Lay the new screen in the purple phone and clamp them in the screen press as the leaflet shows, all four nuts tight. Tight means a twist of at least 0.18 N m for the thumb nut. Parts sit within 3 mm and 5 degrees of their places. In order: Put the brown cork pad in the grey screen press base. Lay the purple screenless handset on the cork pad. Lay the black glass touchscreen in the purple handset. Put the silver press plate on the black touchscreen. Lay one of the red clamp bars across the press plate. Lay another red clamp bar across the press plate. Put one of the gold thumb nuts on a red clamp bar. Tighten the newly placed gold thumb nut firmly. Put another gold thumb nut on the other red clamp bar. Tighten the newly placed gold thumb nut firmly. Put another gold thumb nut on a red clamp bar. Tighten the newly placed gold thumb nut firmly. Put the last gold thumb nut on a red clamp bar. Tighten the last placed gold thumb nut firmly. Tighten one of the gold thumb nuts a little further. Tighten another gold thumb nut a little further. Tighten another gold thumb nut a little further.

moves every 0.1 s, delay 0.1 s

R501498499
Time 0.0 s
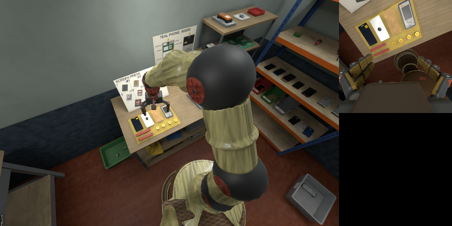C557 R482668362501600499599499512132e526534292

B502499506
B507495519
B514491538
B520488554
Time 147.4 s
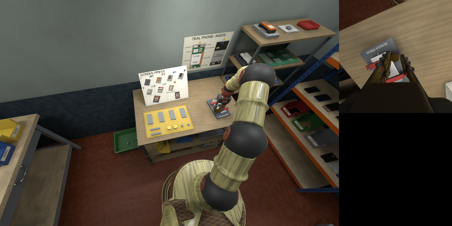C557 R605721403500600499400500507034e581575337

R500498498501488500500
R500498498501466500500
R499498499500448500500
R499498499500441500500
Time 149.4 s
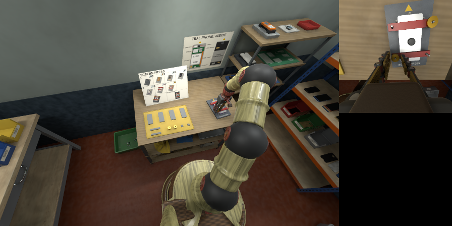C557 R606721403499600499593501536034e581575336

R499498499500440499500
R499498500500440499500
R498498500500441500500
R498498499500441500500
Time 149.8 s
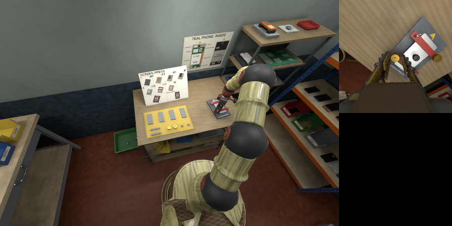C557 R606721403500600499537501593034e581575336

R499498499500441500500
R499498499500440500500
R499498499500440500500
R499498498500440500500
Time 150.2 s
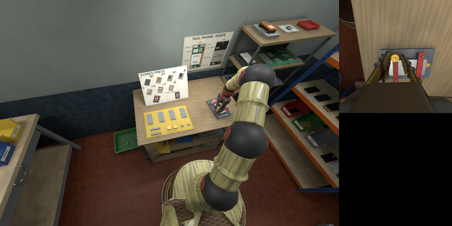C557 R606721403500600499457501590034e581575336

R499498498500453500500
R499498498500475500500
R499498499
hold
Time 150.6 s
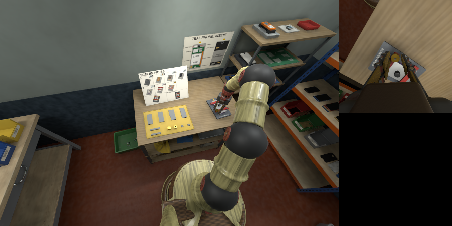C557 R606721403500600499417501556034e581575336

hold
R499498499501500500483
hold
Re503502506
hold
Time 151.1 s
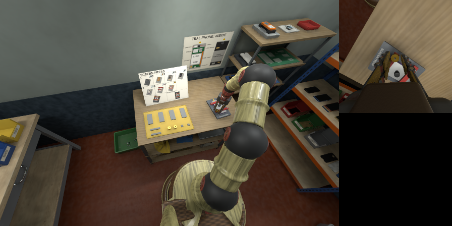C557 R605721403500600499417500556034e581575336

hold
hold
hold
hold
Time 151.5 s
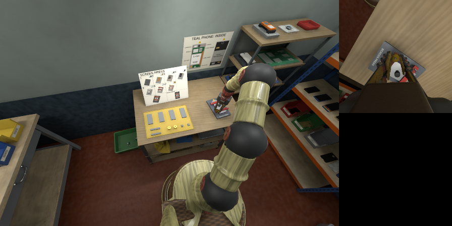C557 R605721403500600499417501556025e581574336

hold
R498498499500500500492
R498498499500513500500
R499498499500534500500
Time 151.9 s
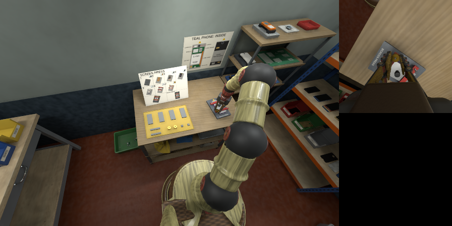C557 R605721403500600499417501556024e580574336

R499498500500552500500
R499498500500559500500
R499498500500560500500
R499498500500560500500
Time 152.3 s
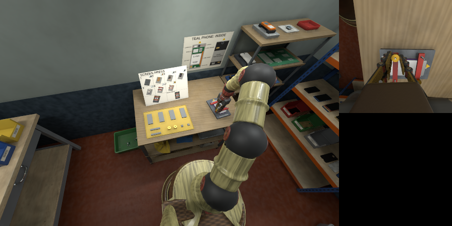C557 R606721403500600499472501596024e581575337

R499498499500560500500
R499498499500560500500
R499498499500560500500
R499498499500560500500
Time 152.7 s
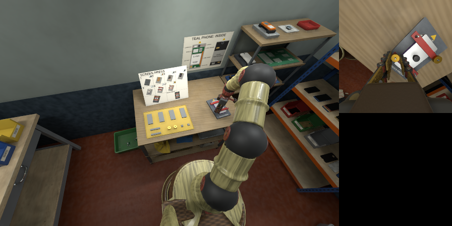C557 R606721403500600499552501586024e581575336

R499498499500560500500
R499498499500560500500
R499498499500560500500
R499498499500559500500
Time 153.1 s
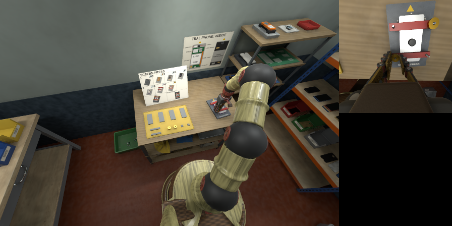C557 R606721403500600499598500520024e581575336

R499498499500559500500
R499498499501560500500
R499498499500560500500
R499498499500560500500
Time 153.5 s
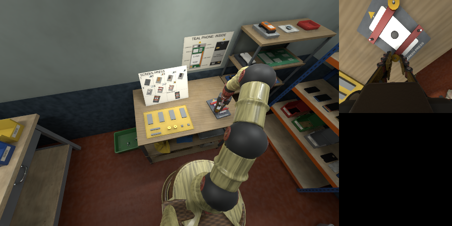C557 R606721403500600499581500442024e581575336

R499498499500559500500
R499498498500559499500
R498498499500560499500
R498498499500560499500
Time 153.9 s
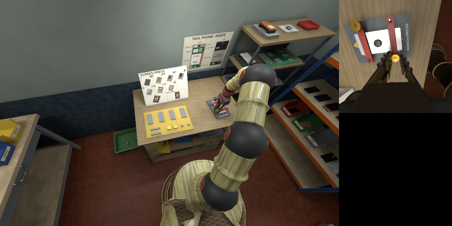C557 R606721403500600499513499401024e581575336

R498498499500560500500
R498498499500559500500
R498498499500559500500
R498498499500559500500
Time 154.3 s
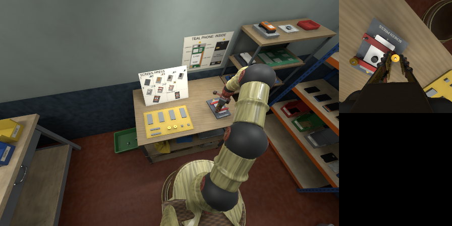C557 R605721403500600499436499423024e581575336

R498498499500560500500
R498498499500560500500
R498498499500548500500
R498498499500525500500
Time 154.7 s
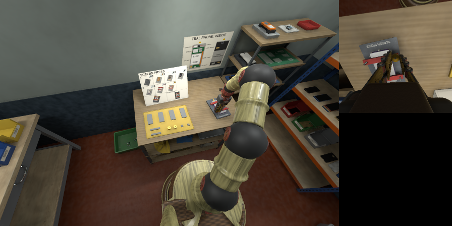C557 R605721403500600499400500494024e580575336

R498498499500508500500
Re501500505
hold
hold
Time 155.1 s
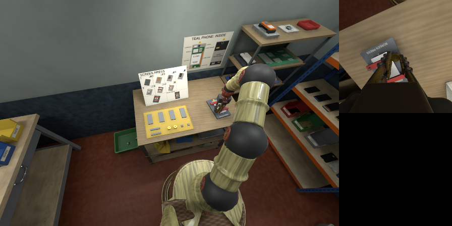C557 R605721403500600499400500508024e580575336

R498498499500499500510
hold
hold
hold
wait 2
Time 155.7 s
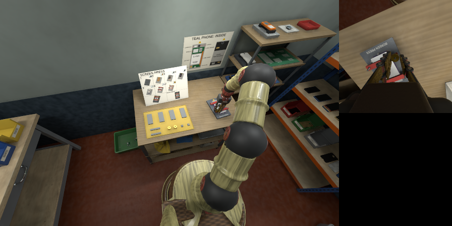C557 R605721403500600499400500507030e581575337

R500498499501496500500
R500498499501477500500
R500498498500456500500
R499498498500443500500
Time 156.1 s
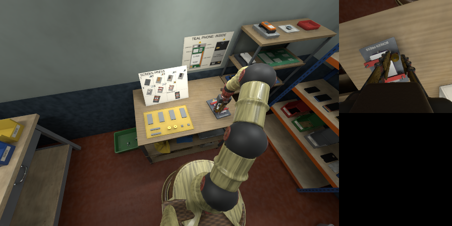C557 R605721403500600499401500488034e581575336

R499498498500440500500
R500498499500440500500
R500498499500441500500
R500498499500441500500
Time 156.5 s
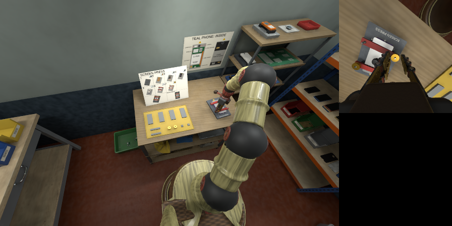C557 R606721403500600499441499419034e581575336

R499498498500441500500
R500498498500440500500
R500498498500440500500
R500498499500440500500
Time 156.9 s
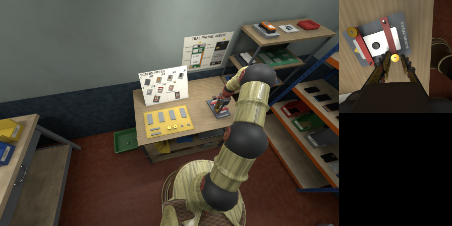C557 R606721403500600499519499402034e581575336

R499498500500441500500
R499499500500441500500
R499499499500441500500
R500498499500440500500
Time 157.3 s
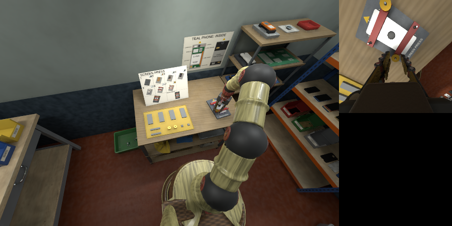C557 R606721403500600499585499447034e581575336

R500497499500440500500
R499498499500441500500
R499498499500441500500
R499498500501441500500
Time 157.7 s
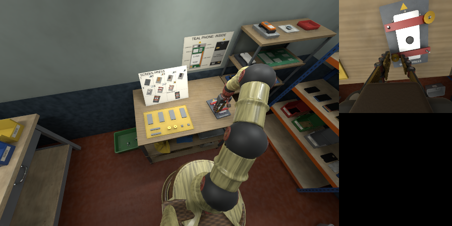C557 R606721403500600499596500526034e581575336

R499498500501440500500
R499498499500440500500
R499498499500440500500
R499498499500441500500
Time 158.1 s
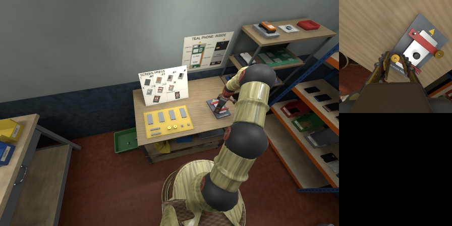C557 R606721403500600499546501589034e581575336

R499499499500441500500
R499498499500441500500
R498498499500440500500
R498498499501440500500
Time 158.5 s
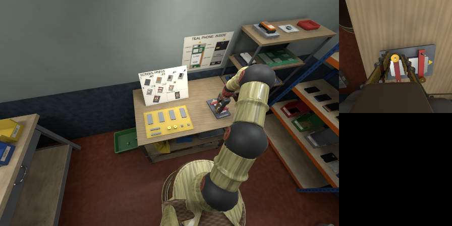C557 R606721403500600499467501594034e581575336

R499498499501444500500
R499498498500464500500
R499498498500485500500
R499498499
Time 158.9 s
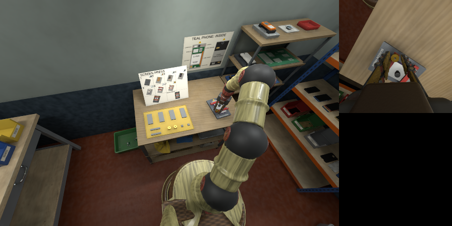C557 R605721403500600499417501556034e581575336

hold
hold
R499498499500500500483
hold
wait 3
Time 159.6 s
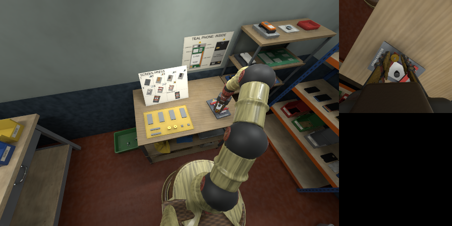C557 R605721403500600499417500556034e581575336

hold
hold
hold
R499498499500500500492
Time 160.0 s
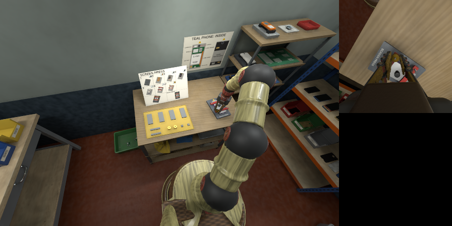C557 R605721403500600499417500556025e581575336

hold
R499498499500512500500
R499498499500534500500
R499498499500552500500
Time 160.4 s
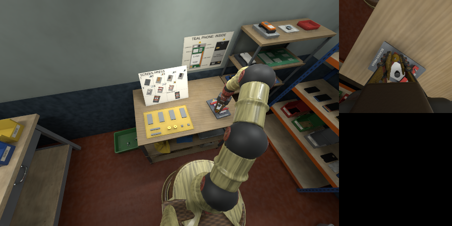C557 R606721403500600499420500560024e581575336

R499498499500559500500
R499498499500560499500
R499498499500560499500
R499498499500559500500
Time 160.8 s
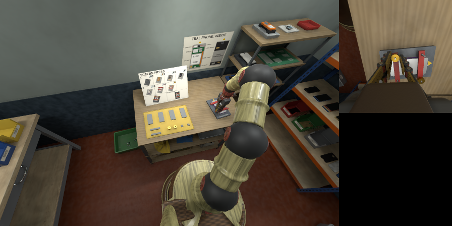C557 R606721403500600499483501598024e581575336

R499498499500559500500
R499498499500560500500
R499498499500560500500
R499498499501559500500
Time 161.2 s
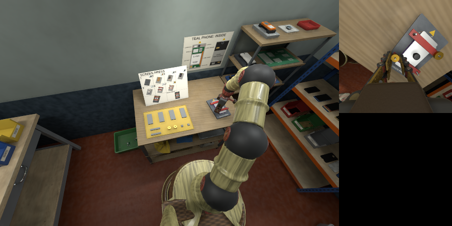C557 R606721403500600499560501580024e580575336

R499498499501559500500
R499498499500560500500
R499498499500560500500
R499498499500560500500
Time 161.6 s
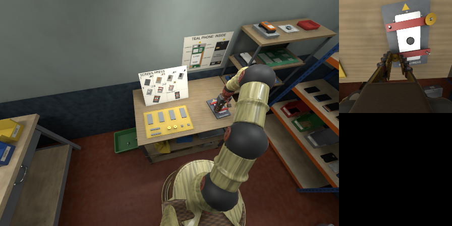C557 R606721403500600499599500510024e581575336

R499498499501560500500
R498498499501559500500
R498498499500559500500
R498498499500560500500
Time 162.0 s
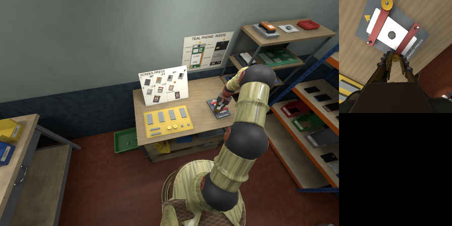C557 R606721403500600499575499434024e581575336

R498498499500560500500
R498498499500560500500
R498498499500560500500
R498498499500560500500
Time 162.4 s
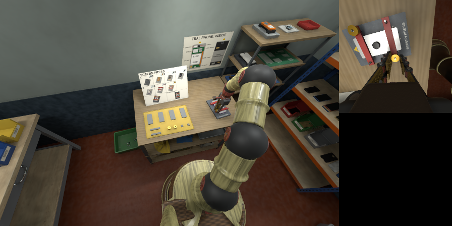C557 R606721403500600499502499400024e581575336

R498498499500559500500
R498498499500559500500
R498498499500559500500
R498498499500560500500
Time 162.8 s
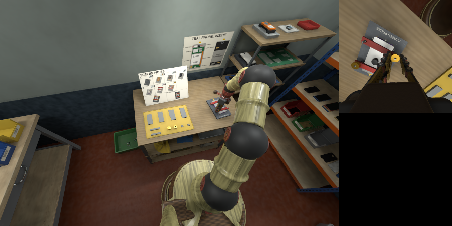C557 R605721403500600499429499430024e580575336

R499498499500560500500
R499498499500547500500
R499498499500525500500
R499498499500508500500
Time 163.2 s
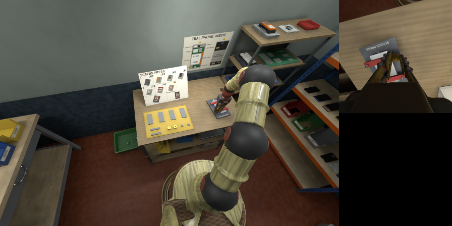C557 R605721403500600499400500500024e581575336

hold
hold
R499498499500500500510
hold
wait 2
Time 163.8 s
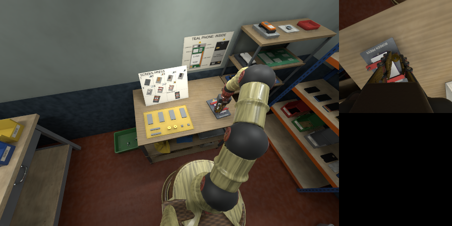C557 R606721403500600499400500507024e581575336

hold
R499498499
hold
hold
R498488499500496500500
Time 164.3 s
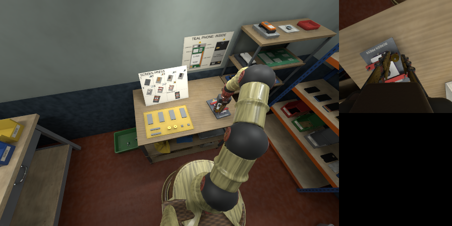C557 R605721403500600499400500507034e581575336

R495478497500492500500
R481473493500481500500
R465478485500470500500
R453486481500462500500
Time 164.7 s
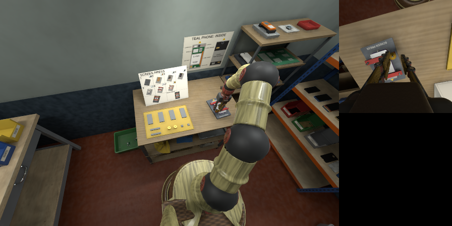C557 R601714401500600499401500489034e578570333

R450493480500459500500
R449499479499456500500
R449499480499454500500
R449499479499452501500
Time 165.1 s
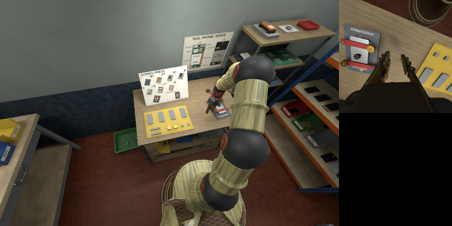C557 R582712394501600499423500436034e568563329

R449498479500451501500
R449498478500450501500
R449498479500450501500
R449498480499449501500
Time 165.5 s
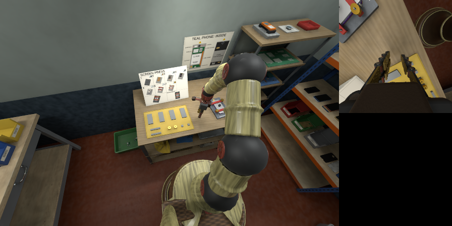C557 R562712386501600500481500402034e558558325

R449499480499449501500
R450499479499450501500
R450498480500451501500
R450499479500452501500
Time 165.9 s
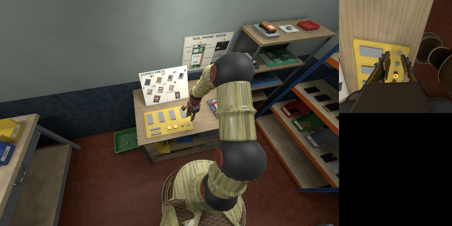C557 R542712378501600499548499412034e547555321

R450500479500454501500
R451505480500456501500
R455509483500458501500
R468515486499461501500
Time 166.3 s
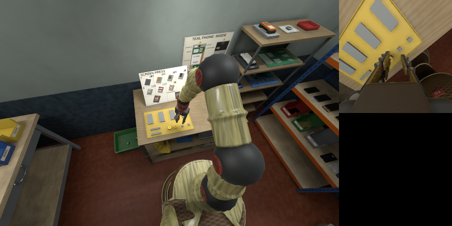C557 R522713370501600500591499458034e536554318

R482517492499466501500
R494512497500479501500
R500505499
hold
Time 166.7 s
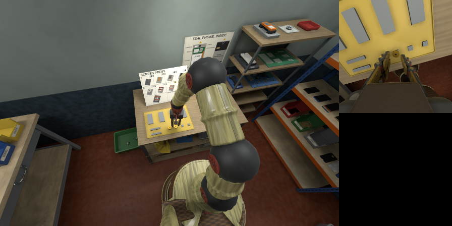C557 R516719367501600499600499496034e530558320

R501498499500500501500
hold
hold
hold
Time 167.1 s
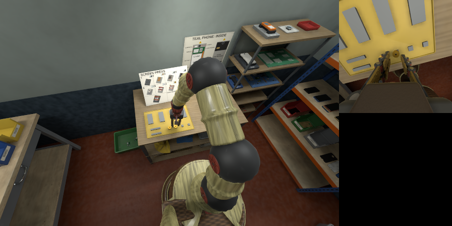C557 R515719367500600499600500497034e530558320

hold
hold
R503498499
hold
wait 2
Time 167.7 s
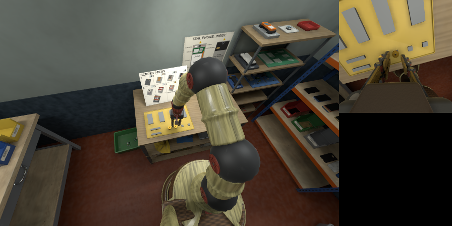C557 R516719367500600499600500497034e531558320

R501505499
R501512499
R502516499
R502514499
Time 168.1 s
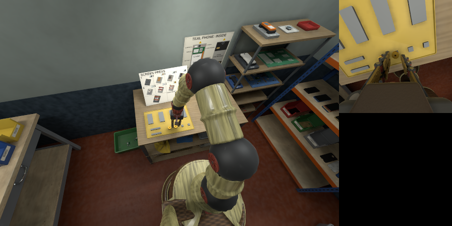C557 R516722367500600499600500497034e530560322

R501511498
R501508498
R501504499
hold
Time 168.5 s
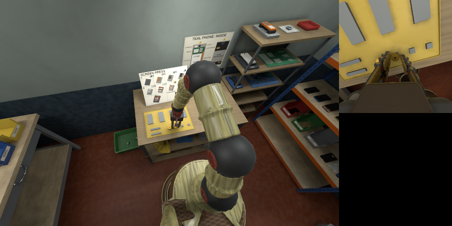C557 R516727367500600499600500497034e529563324

hold
hold
R501498499500500500483
hold
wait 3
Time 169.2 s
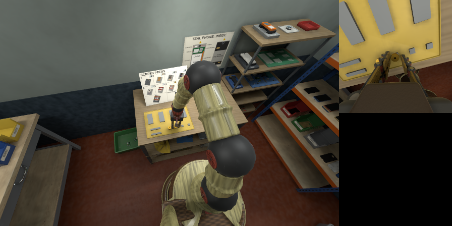C557 R516727367500600499600500497034e529564325

hold
hold
hold
hold
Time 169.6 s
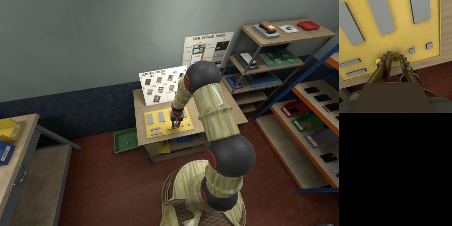C557 R516727367500600499600500497025e529564325

R501498499500500500492
hold
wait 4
R501488499
R502476500500498500500
